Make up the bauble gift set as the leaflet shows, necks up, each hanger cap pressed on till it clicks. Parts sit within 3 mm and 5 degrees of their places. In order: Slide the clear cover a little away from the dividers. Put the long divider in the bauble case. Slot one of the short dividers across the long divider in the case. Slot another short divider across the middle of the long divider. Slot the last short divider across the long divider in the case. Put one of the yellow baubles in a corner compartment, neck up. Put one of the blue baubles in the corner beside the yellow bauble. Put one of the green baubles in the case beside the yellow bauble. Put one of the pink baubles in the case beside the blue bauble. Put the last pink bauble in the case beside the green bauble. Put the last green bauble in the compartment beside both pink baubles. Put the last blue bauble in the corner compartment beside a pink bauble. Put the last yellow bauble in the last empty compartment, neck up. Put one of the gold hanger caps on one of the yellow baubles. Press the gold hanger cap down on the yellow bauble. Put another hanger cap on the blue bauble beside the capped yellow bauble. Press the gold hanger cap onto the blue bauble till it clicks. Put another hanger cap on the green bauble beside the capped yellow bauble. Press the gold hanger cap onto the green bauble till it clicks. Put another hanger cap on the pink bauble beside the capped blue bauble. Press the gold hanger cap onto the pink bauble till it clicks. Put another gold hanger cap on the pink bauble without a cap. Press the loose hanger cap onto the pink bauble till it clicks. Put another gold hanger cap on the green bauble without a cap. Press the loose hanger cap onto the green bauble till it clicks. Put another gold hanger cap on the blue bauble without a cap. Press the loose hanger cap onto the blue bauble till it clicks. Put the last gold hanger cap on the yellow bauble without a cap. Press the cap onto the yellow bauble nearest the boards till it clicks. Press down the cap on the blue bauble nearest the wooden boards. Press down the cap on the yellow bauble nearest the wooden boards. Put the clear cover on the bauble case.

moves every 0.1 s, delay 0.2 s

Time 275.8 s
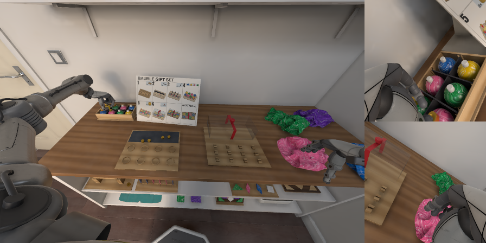C543 R622604307500600500524500597104t509490633i525612635m506613635r489613631e650525207 L374623421500600500449500414007t517465621i518431623m507453576r489456568e374560316 E514542

L546497475r500500501
L549504475500502499500
L549506475e494492490
L548506475
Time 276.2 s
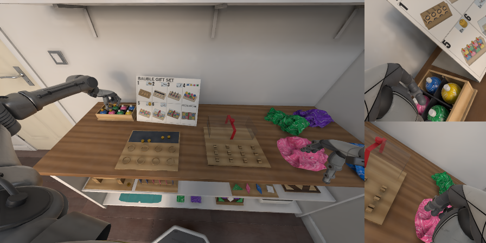C543 R622604308500600500524500597104t509490633i525612635m506613635r489613631e650525208 L389618413499600500447499415014t516471622i518427623m507453579r489456571e366553307 E514542

L548506475500502499500
L549506474
L548506475
L547507475499501499500
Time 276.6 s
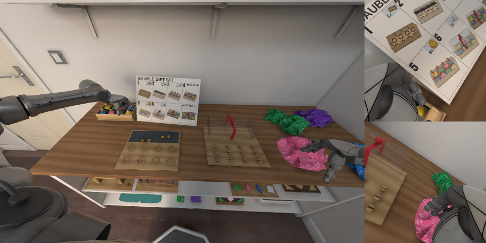C543 R622604308500600500524500597104t509490633i525612635m506613635r489613631e649525208 L410620403499600500446500416014t516471622i518427623m507453580r489456571e363550303 E514542

L548507475499502499500
L548507475500502499500
L547507475e508515511
L547506475500501500500e511517514
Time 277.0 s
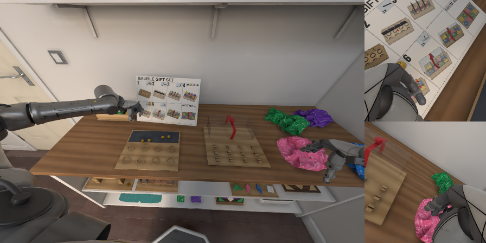C543 R622604308500600500524500597104t509490633i525612635m506613635r489613631e649525208 L431623392500600500444499417014t516471622i518427623m507453580r489456571e363554304 E514542

L548506475500502500500
L547507475
L547508476500502499500
L545509477
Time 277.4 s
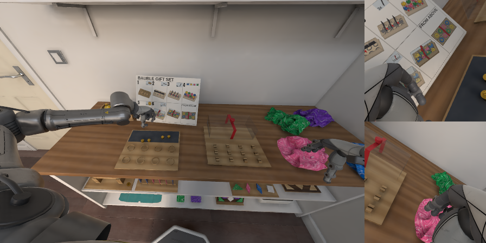C543 R622604308500600500524500597104t509490633i525612635m506613635r489613631e649524208 L452626382500600500443500418014t516471622i518427623m507453580r489456571e367561308 E514542

L541510478
L529511484500501500500
L517511490
L507507495
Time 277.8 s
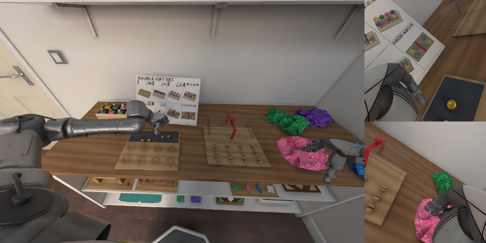C543 R621604308500600500524500597104t509490633i525612635m506613635r489613631e649524207 L471630372500600500441500419014t516471622i518427623m507453580r489456571e375573315 E514542

hold
hold
hold
hold
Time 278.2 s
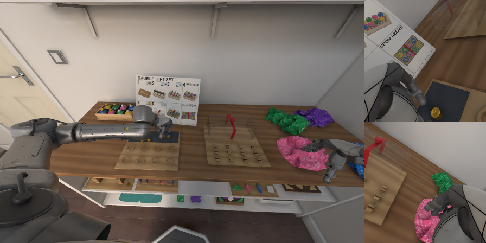C543 R621604308500600500524500597104t509490633i525612635m506613635r489613631e649524207 L476633370500600500441500419014t516471622i518427623m507453580r489456571e378578316 E514542

hold
L498500500
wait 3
L503503499
L505507498500501500500
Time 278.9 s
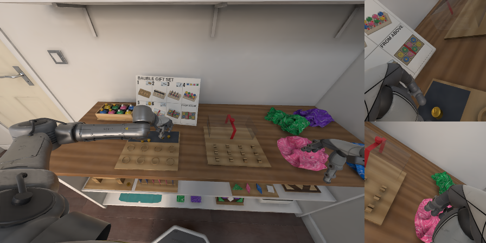C543 R621604308500600500524500597104t509490633i525612635m506613635r489613631e649524207 L476634370500600500441500419014t516471622i518427623m507453580r489456571e378578316 E514542

L505510498
L503511498t500498500i499501500
L502511498t501495500i500504500
L500510499
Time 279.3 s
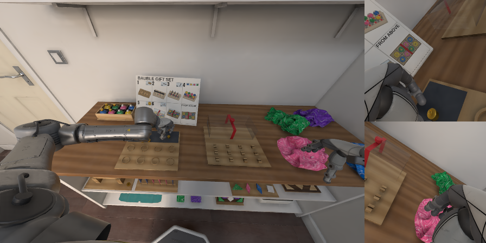C543 R621604308500600500524500597104t509490633i525612635m506613635r489613631e649524207 L477636370500600500440500420014t516471622i518427623m507453580r489456571e379580317 E514542

Lt501495500i501504500
L499501499t501495500i501504500
Lt501495500i500504501
Lt501495500i500504501
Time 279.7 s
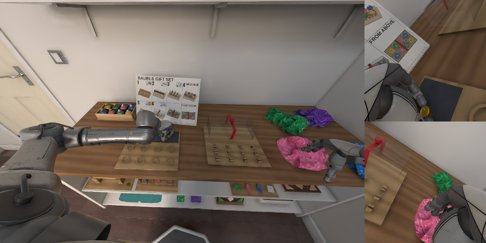C543 R621604308500600500524500597104t509490633i525612635m506613635r489613631e649524207 L478640370500600500440500420008t517466622i518431623m507453580r489456571e380583316 E514542

L499499499t500499499i500501499
L499492499t500496498i501504498m500500498r500500498
L497483501500498500500t500493497i501507496m500500496r500500497e499488504
L488474508500494500500t500493498r500500497e494479503
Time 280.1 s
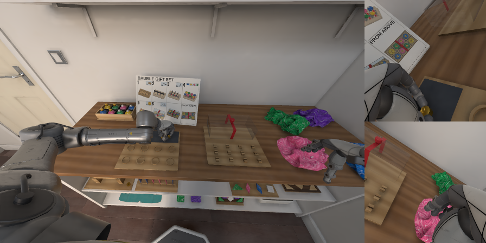C543 R621604308500600500524500597104t509490633i525612635m506613635r489613631e649524208 L478640370500600500440500420004t517463623i518432624m507453580r489456571e380583316 E514542

L477470515500491500500t500493498m500500497r500500497
L467474522500489500500t500493498m500500497r500500497
L459481528500488500500t500493498m500500497r500500497
L455486530500489500500t500493498m500500497r500500497
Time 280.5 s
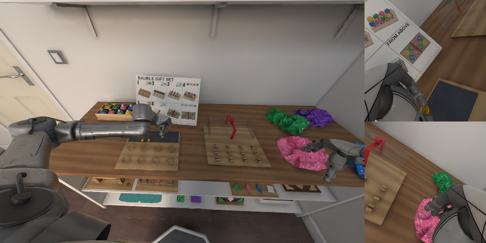C543 R621604308500600500524500597104t509490633i525612635m506613635r489613631e649524207 L473630373500600500446500416003t518462622i518433623m507453576r489456568e377575316 E514542

L455489531500489500500t500494498i501507498m500500497r500499497
L455490531500489500500
L455490530500489500500t500494498m500500497r500499497
L455490530500489501500t500494498m500499497
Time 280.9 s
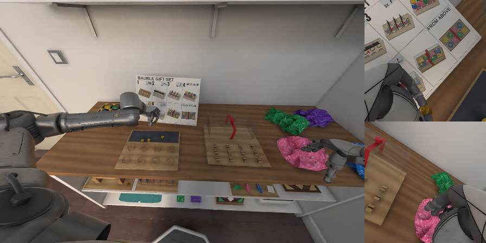C543 R622604308500600500524500597104t509490633i525612635m506613635r489613631e649524207 L455624386501600500462500408002t518462622i518433623m507453572r489456564e371567312 E514542

L456490530501489501500t500494498r500499498e497488498
L456490531501489500500t500494498
L455490531501490500500t500494498m500499499r500498499
L455490530501490501500t500494498
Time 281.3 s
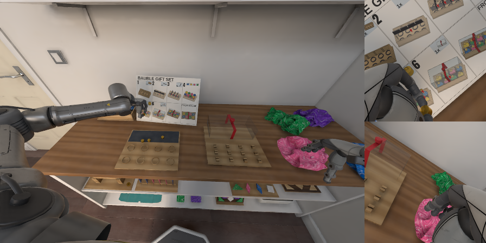C543 R622604308500600500524500597104t509490633i525612635m506613635r489613631e649524207 L436620399501600499477499403003t518462622i518433623m507452568r489455561e368561310 E514542

L456490530500489501500t500494498
L456490530500489501500t500494498
L456490531501489501500t499494498
L456493530501489501500t499494498
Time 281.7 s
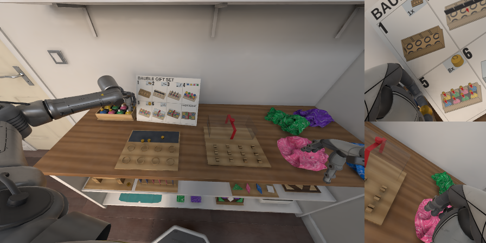C543 R622604308500600500524500597104t509490633i525612635m506613635r489613631e649524207 L416616413501600499493499400003t518462622i518433623m507451568r489453560e369559311 E514542

L457497530501488501500t499494498
L460507527501487501500t499494498e517508517
L466517523501487501500t499494498e519512518
L479521514501490501500t499494498e515514512
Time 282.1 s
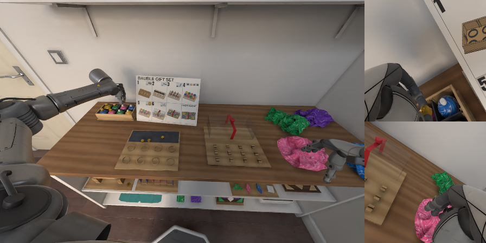C543 R622604308500600500524500597104t509490633i525612635m506613635r489613631e649524207 L397614427501600499510499400003t518462622i518434623m507451568r489453560e374560316 E514542

L492519505501493501500t499494498
L499511500t499494498
L501504499t499494498i501507497
L501500499501500501500t499494498
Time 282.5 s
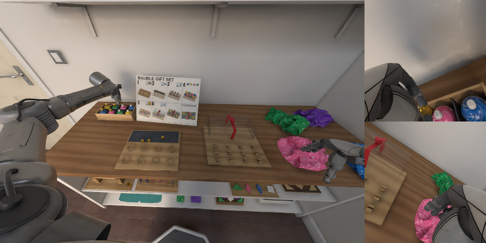C543 R622604307500600500524500597104t509490633i525612635m506613635r489613631e649524207 L387622433501600499525499403003t518462622i518434623m507451568r489453560e379564320 E514542

Lt499494498
Lt499493498
Lt499493498
Lt499493498
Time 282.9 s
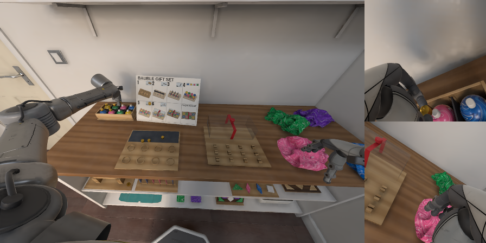C543 R622604307500600500524500597104t509490633i525612635m506613635r489613631e649524207 L387623434500600500525500403003t518462622i518434623m507451568r489453560e379565321 E514542

Lt499493498
L501498498t499493498
Lt499493498
Lt499493498
Lt499493498
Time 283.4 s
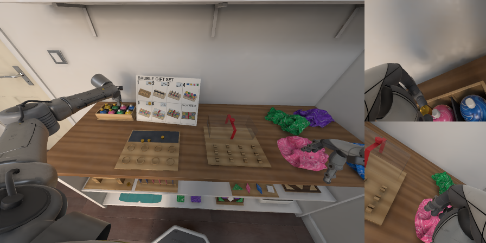C543 R622604307500600500524500597104t509490633i525612635m506613635r489613631e649524207 L387623433500600500525500403003t518462622i518434623m507451568r489453560e379565321 E514542

Lt499493498
L501501500t499493498
L503504503t499493498
L504507503501500499500t499493498
L503507501t499493498
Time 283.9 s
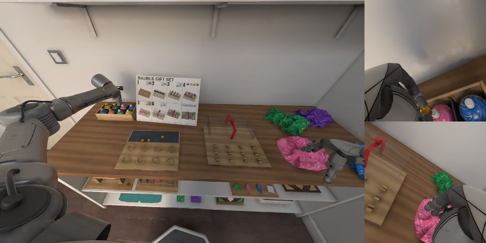C543 R622604307500600500524500597104t509490633i525612635m506613635r489613631e649524207 L388624434500600500525500403003t518462622i518434623m507451568r489453560e380566321 E514542

L501507499t499493498
L500507499t499493498
L500506499t500497499i501503499
L500503499t500500499i500501500
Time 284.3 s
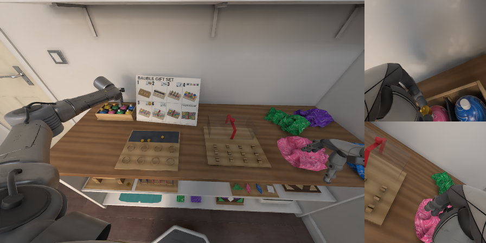C543 R621604307500600500524500597104t509490633i525612635m506613635r489613631e649524207 L388627435501600501525500403003t518462622i518434623m507451568r489453560e381568322 E514542

L500501498t500501500i500499500
hold
Lt500501500i500499500
Li500499500
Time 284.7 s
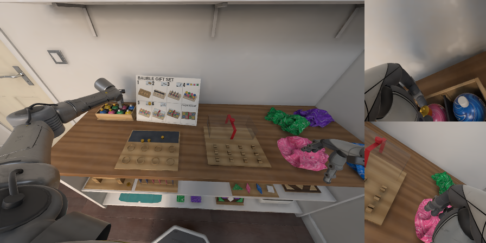C543 R621604307500600500524500597104t509490633i525612635m506613635r489613631e649524207 L388629435501600501525500403006t517464622i518433623m507451568r489453560e381568322 E514542

Lt500502500i500498500
hold
L499496500t500502500m500501503r500501502
L498492501499500501500t500499500m500502513r500504511
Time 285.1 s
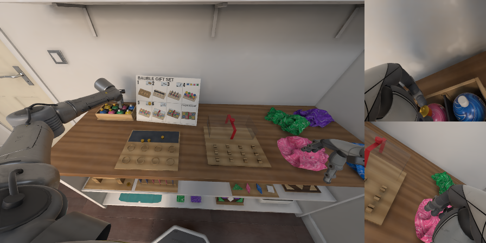C543 R622604307500600500524500597104t509490633i525612635m506613635r489613631e649524207 L388629435501600501525500403008t517465622i518431623m507451568r489453560e381569321 E514542

L499490501t501495500i500504500
L500492500t501495500
L500494500t501495500i500504500
L500496499t501495500i501504500
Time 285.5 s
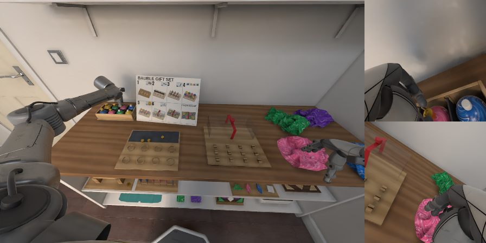C543 R622604307500600500524500597104t509490633i525612635m506613635r489613631e649524207 L388626435500600500525499403004t517464622i518432623m507454579r489457570e382567322 E514542

Lt501495500i501504500
Lt501495500i501504500
L499501499t501495500i500504500
L500502499i500504500
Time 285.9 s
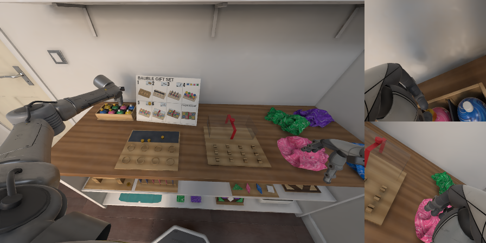C543 R621604307500600500524500597104t509490633i525612635m506613635r489613631e649524207 L388625435500600500525500403000t518458622i519437623m507453580r489457571e382567322 E514542

L500503499i500504500
L500506499t500499500i499500500
L500508499t500495498i500503498m500500499r500500499
L500509498t501491496i501507496m500500497r500500497
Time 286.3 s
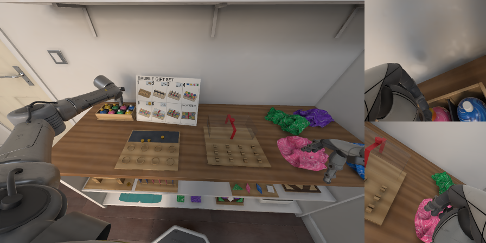C543 R621604308500600500524500597104t509490633i525612635m506613635r489613631e649524207 L388626436500600500525500403000t519455622i519440624m507453580r489457571e382567323 E514542

L499509498t501488495i502510495m500500496
Lt501489496r500500497
Lt501489496m500500497r500500497
Lt501489496m500500497r500500497
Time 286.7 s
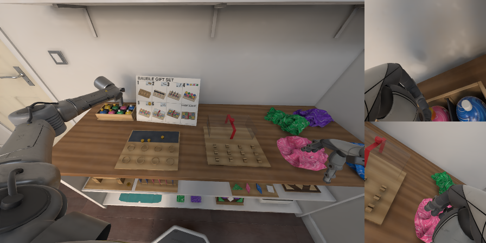C542 R621604308500600500524500597104t509490633i525612635m506613635r489613631e649525208 L388626436500600500525500403000t519454621i519441622m507453577r489457568e381568323 E514542

Lt501489496m500500497r500500497
L499505499t501489497m500500497r500499497
L499502499t501490497i501508497
L499500500t500496499i500504499m500500499r500500499
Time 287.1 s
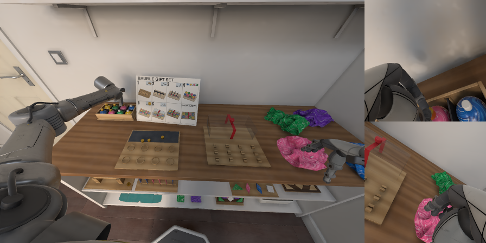C542 R621604308500600500524500597104t509490633i525612635m506613635r489613631e649525208 L388626436500600500525500403000t519454621i520441622m507453574r489457565e382568323 E514542

L499500499t500501500i500500499m500500502r500501502
Li500500499
Lt500501500i500499500
L500499499t500502500i500499500
